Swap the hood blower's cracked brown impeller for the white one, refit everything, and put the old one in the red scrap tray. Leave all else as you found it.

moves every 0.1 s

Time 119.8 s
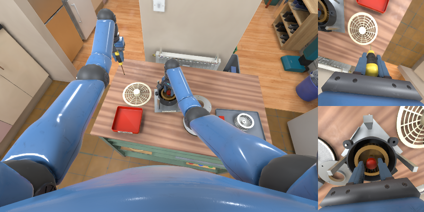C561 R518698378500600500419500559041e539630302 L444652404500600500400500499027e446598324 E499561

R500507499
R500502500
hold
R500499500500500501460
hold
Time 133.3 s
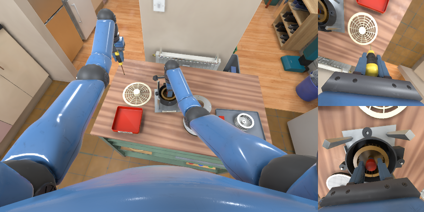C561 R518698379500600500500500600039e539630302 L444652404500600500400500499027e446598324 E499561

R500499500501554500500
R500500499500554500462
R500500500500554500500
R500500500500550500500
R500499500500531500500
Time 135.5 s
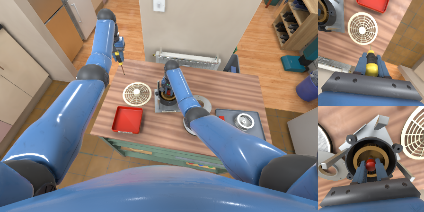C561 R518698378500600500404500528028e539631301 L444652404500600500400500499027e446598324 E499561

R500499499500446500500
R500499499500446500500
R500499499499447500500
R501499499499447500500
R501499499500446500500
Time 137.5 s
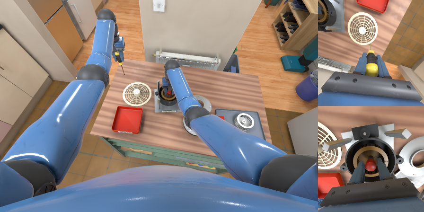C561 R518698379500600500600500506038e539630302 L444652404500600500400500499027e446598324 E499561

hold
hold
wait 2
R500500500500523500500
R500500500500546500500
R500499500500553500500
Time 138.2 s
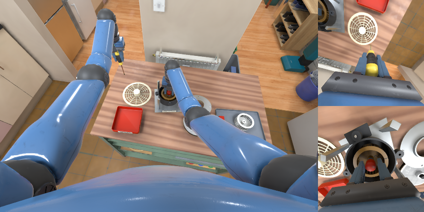C561 R518698379500600500596500472038e539630302 L444652404500600500400500499027e446598324 E499561

R500499499500553499500
R500500499500554499500
R499500499500554500500
R500499500500554500500
R500499500500554500500
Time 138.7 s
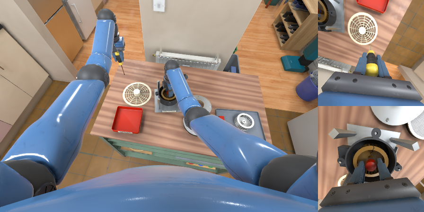C561 R518698378500600500535500406038e539630302 L444652404500600500400500499027e446598324 E499561

R500500500500553500500
R500500499500553500500
R500499499500554500500
R500499500500554500500
R500500500500554500500
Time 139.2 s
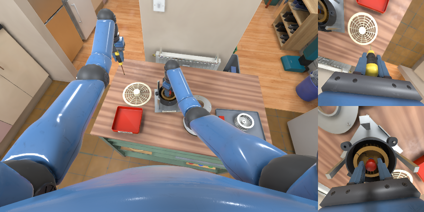C561 R518698379500600500430500428038e539630302 L444652404500600500400500499027e446598324 E499561

R500500500500554500500
R500500499500553500500
R500499500500553500500
R500499500500554500500
R500499500500554500500
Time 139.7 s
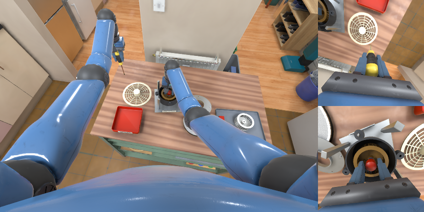C561 R518698379500600500401500512038e539630302 L444652404500600500400500499027e446598324 E499561

R500500499500554500500
R500500499500553500500
R500499499500553500500
R500499500500554500500
R500500500500554500500
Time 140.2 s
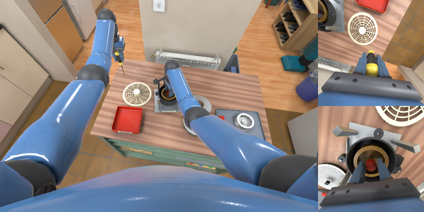C561 R518698378500600500459500591038e539631302 L444652404500600500400500499027e446598324 E499561

R500500500500554500500
R500499500500554500500
R500499500500554500462
R500500499500554500500
R500500499500550500500
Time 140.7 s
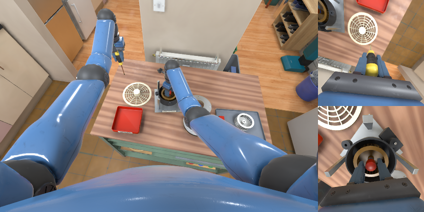C561 R518698379500600500566500575038e539630302 L444652404500600500400500499027e446598324 E499561

R500499500500531500500
R500499500
hold
hold
hold
hold
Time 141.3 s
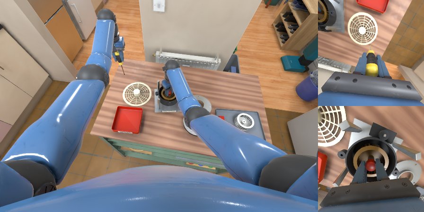C561 R518698379500600500584500555028e539630302 L444652404500600500400500499027e446598324 E499561

R500499500501478500500
R500499500501457500500
R500499500500450500500
R500499500500449500500
R500499500501448500500
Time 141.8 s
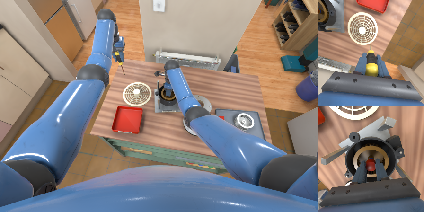C561 R518698379500600500518500598028e539630302 L444652404500600500400500499027e446598324 E499561

R500499500501448500500
R500499500501449500500
R500499500500449500500
R500499500500448500500
R500499500501449501500
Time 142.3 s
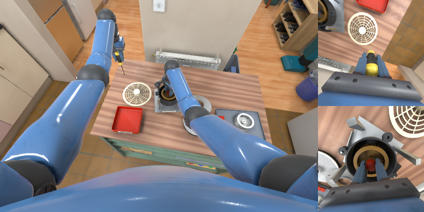C561 R518698379500600500428500569028e539630302 L444652404500600500400500499027e446598324 E499561

R500499499500449501500
R500499499500448501500
R500499499500448501500
R500499499500449501500
R500499499500449501500
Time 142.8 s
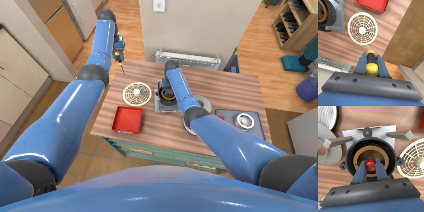C561 R518698379501600500402501479028e539631302 L444652404500600500400500499027e446598324 E499561

R500499499500449501500
R500499499500448501500
R500499499499448501500
R501499499499449500500
R501499499499449500500
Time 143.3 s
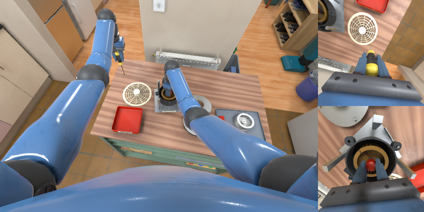C561 R518698379500600501455501411028e539631302 L444652404500600500400500499027e446598324 E499561

R501499499499449500500
R501499499499449500500
R501499499499449500500
R501499499499449500500
R501499500499448500500
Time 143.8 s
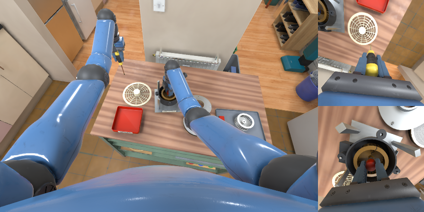C561 R518698379500600500557500418028e539631301 L444652404500600500400500499027e446598324 E499561

R501499500499448500500
R501499500500449499500
R501499500500453499500
R501498500500470500500
R501496500
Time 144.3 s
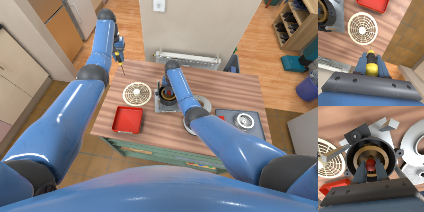C561 R518698378500600500598500480028e539631301 L444652404500600500400500499027e446598324 E499561

hold
hold
R500496500500500499500
hold
hold
R501498500
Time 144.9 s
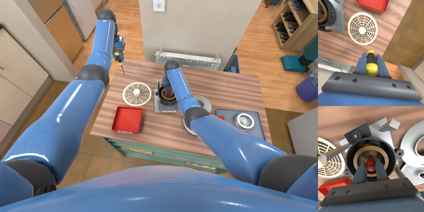C561 R518698378500600500598500480028e539631301 L444652404500600500400500499027e446598324 E499561

R501499500
hold
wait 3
R500500500500500500510
R500500500500499500500
R501500500500497499500
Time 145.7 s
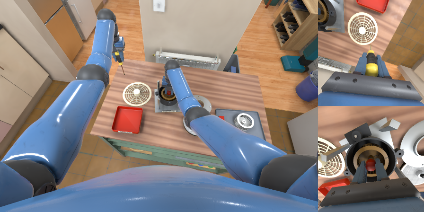C561 R518698379500600500598500481034e539630302 L444652404500600500400500499027e446598324 E499561

hold
R500500499
hold
hold
hold
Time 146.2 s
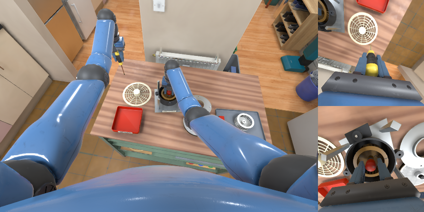C561 R518698379500600500598500483038e539630302 L444652404500600500400500499027e446598324 E499561

hold
hold
R500500500500523500500
R500500500500545500500
R500499500500552500500
R500499499500553500500
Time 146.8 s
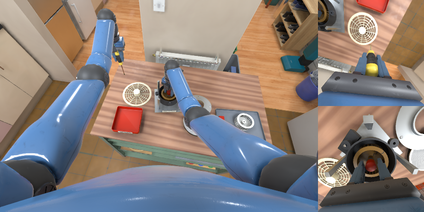C561 R518698379500600500576500435038e539630302 L444652404500600500400500499027e446598324 E499561

R500499499500554500500
R500500499500554500500
R500500500500553500500
R500500500500553500500
R500499500500553500500
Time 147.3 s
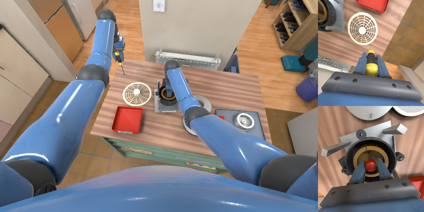C561 R518698379500600500484500401038e539630302 L444652404500600500400500499027e446598324 E499561

R500499499500553500500
R500499499500553500500
R500500500500553500500
R500500500500553500500
R500499500500553500500
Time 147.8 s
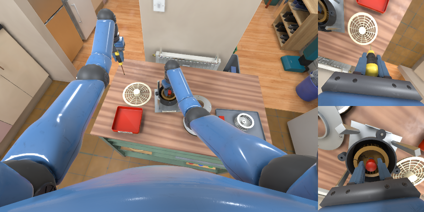C561 R518698379500600500408500462038e539631302 L444652404500600500400500499027e446598324 E499561

R500499500500553500500
R500500500500553500462
R500500499500554500500
R500499499500550500500
R500499499500531500500
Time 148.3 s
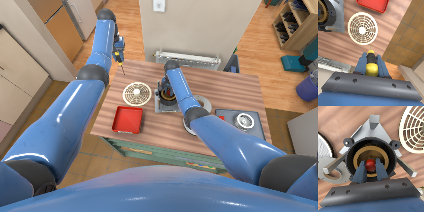C561 R518698379500600500413500550029e539631302 L444652404500600500400500499027e446598324 E499561

hold
hold
hold
hold
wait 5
R501499499500477500500
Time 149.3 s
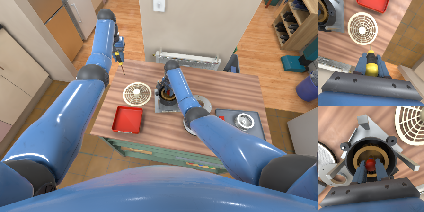C561 R518698378500600500420500560029e539631301 L444652404500600500400500499027e446598324 E499561

R501499499500454500500
R500499499500447500500
R500499499500446500500
R500499499500445500500
R500499499500445500500
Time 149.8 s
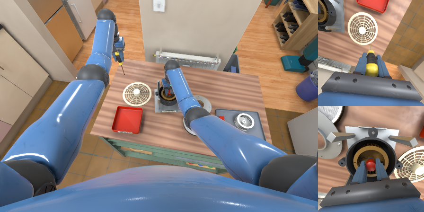C561 R518698378500600500407500463029e539631301 L444652404500600500400500499027e446598324 E499561

R501499499500445500500
R501498499500449500500
R501497499500469500500
R500496499500489500500
hold
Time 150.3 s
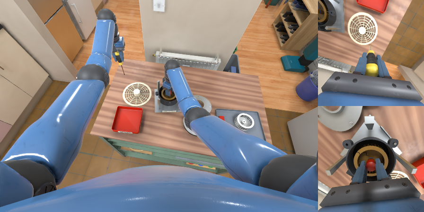C561 R518697378500600500444500417029e539631301 L444652404500600500400500499027e446598324 E499561

hold
hold
R500486499500502500500
R500474496500503500500
R500472483500506500500
R500477468499509500500
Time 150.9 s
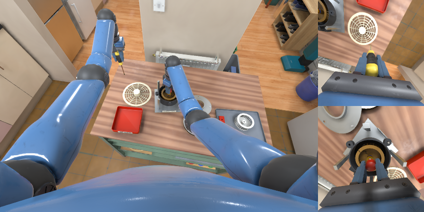C561 R518689375500600500440500420029e540634298 L444652404500600500400500499027e446598324 E499561

R499488457499512500500
R499500451499513500500
R499511449500513500500
R499518451500513500500
R500526455499513500500
